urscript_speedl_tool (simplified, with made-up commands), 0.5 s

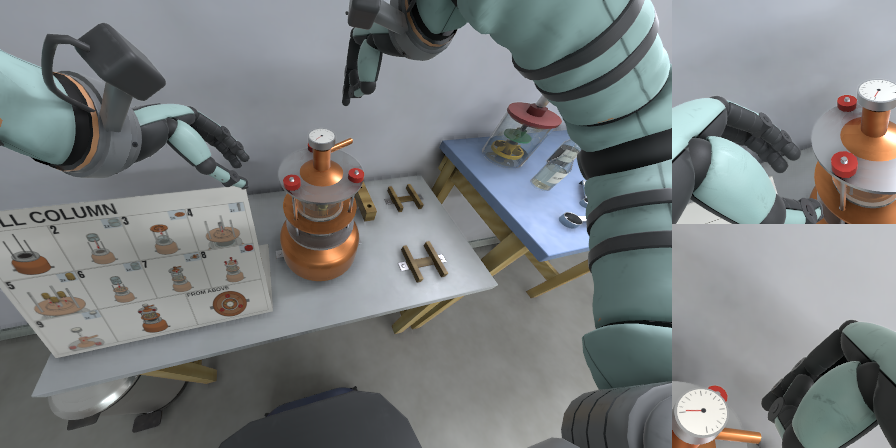R 26 138 331, -25 96 14, -23 -20 95, 0, tips 18 37 68, 14 40 105, 5 37 62. L -108 181 221, 54 82 18, 32 0 -95, 31, tips 13 -17 104, 20 -61 106, 5 -61 105. Base. Head -14 37. Camera 524, 5 79 62, 100 -6 0

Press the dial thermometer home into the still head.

right: speedl(in_tool([-0.127, -0.002, 0.023, -0.05, 0.47, 0.81]), a=5)
right: rq_move(255)
right: set_thumb([0.000, 0.000, 0.000])
right: set_index([0.000, 0.000, 0.000])
right: set_middle([0.000, 0.000, 0.000])
left: speedl(in_tool([0.001, 0.000, 0.001, 0.00, 0.00, 0.00]), a=5)
left: rq_move(155)
left: set_thumb([0.000, 0.000, 0.000])
left: set_index([0.000, 0.000, 0.000])
left: set_middle([0.000, 0.000, 0.000])
set_base([0.000, 0.000, 0.000])
set_head([0.00, 0.00])
